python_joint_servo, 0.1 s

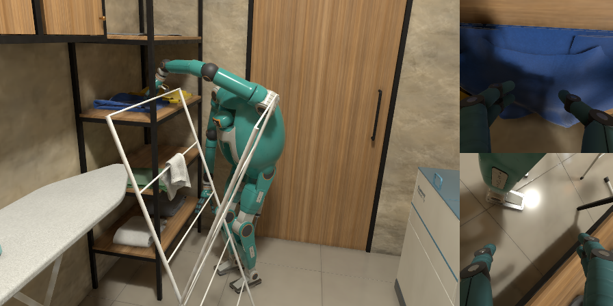R joints 2 31 -62 47 11 7 45, 95 -287 372, 26 29 -92, 94 17 31, 126, tips 0 -75 146, 12 74 147, -12 74 147. L joints 139 -1 -94 46 -57 55 119, 452 -339 1154, 32 -46 -83, 73 68 -9, 69, tips 0 44 145, 12 -42 147, -12 -43 147. Torso joints 473. Camera 1199 1683 1522, -52 -80 -31, -84 54 3
right.servo_j([0.038, 0.548, -1.087, 0.820, 0.195, 0.114, 0.779])
right.gripper.move(0.126)
right.move_thumb(0.000, -0.075, 0.146)
right.move_index(0.012, 0.074, 0.147)
right.move_middle(-0.012, 0.074, 0.147)
left.servo_j([2.429, -0.013, -1.641, 0.795, -0.990, 0.963, 2.071])
left.gripper.move(0.069)
left.move_thumb(0.000, 0.044, 0.145)
left.move_index(0.012, -0.042, 0.147)
left.move_middle(-0.012, -0.043, 0.147)
torso.move(0.473)

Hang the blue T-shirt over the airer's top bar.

left.servo_j([2.426, -0.040, -1.642, 0.763, -0.996, 0.947, 2.077])
left.gripper.move(0.070)
left.move_index(0.012, -0.043, 0.147)
